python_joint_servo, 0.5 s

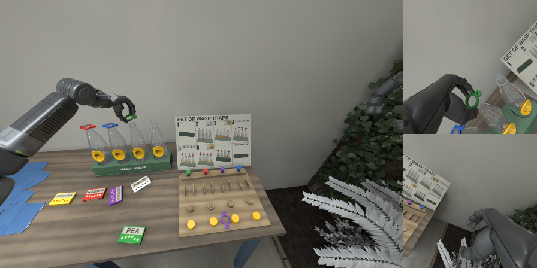R joints 125 79 -78 102 89 -101 26, 378 -440 481, 0 0 -100, 100 -8 0, 52, tips 15 13 124, 24 80 125, 7 80 125, -10 40 66, -21 39 59. L joints 79 50 -56 78 68 -63 11, 641 327 328, 23 -5 -97, -95 21 -23, 32, tips 15 -23 124, 24 -69 125, 6 -71 125, -10 -43 56, -21 -41 51. Torso joints 356. Base. Head 0 36. Camera 83 -1 643, 81 0 -59, 0 -100 0
right.servo_j([2.180, 1.383, -1.360, 1.773, 1.550, -1.758, 0.451])
right.gripper.move(0.052)
right.move_thumb(0.015, 0.013, 0.124)
right.move_index(0.024, 0.080, 0.125)
right.move_middle(0.007, 0.080, 0.125)
right.move_ring(-0.010, 0.040, 0.066)
right.move_little(-0.021, 0.039, 0.059)
left.servo_j([1.376, 0.877, -0.983, 1.355, 1.186, -1.091, 0.187])
left.gripper.move(0.032)
left.move_thumb(0.015, -0.023, 0.124)
left.move_index(0.024, -0.069, 0.125)
left.move_middle(0.006, -0.071, 0.125)
left.move_ring(-0.010, -0.043, 0.056)
left.move_little(-0.021, -0.041, 0.051)
torso.move(0.356)
base.move(0.000, 0.000, 0.000)
head.move(0.002, 0.627)

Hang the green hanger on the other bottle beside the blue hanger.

right.servo_j([2.181, 1.382, -1.359, 1.772, 1.550, -1.759, 0.451])
left.servo_j([1.323, 0.938, -1.001, 1.446, 1.162, -0.975, 0.246])
left.gripper.move(0.017)
left.move_thumb(0.016, -0.031, 0.122)
left.move_index(0.023, -0.063, 0.124)
left.move_middle(0.007, -0.069, 0.125)
head.move(0.004, 0.629)
